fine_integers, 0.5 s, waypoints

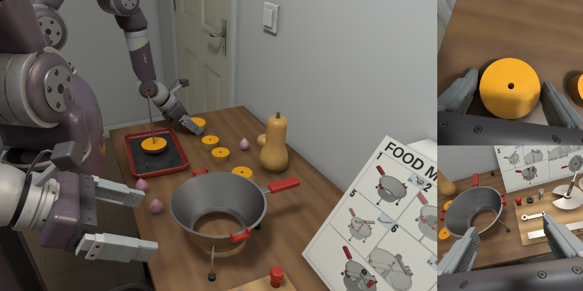R 167 -313 234, 84 -2 -55, -5 -100 -5, 94. L 463 322 20, 66 -2 -75, -4 -100 0, 92. Base. Camera 138 -673 574, 33 78 -52, 92 -39 0
16699,-31288,23371,-27499,1085,-14865,9400,46341,32174,1956,29264,-562,11111,9209,0,0,0

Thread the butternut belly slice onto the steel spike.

16707,-31295,23364,-27495,1088,-14871,9400,46341,32223,1913,29277,-562,11111,8409,7,0,-1
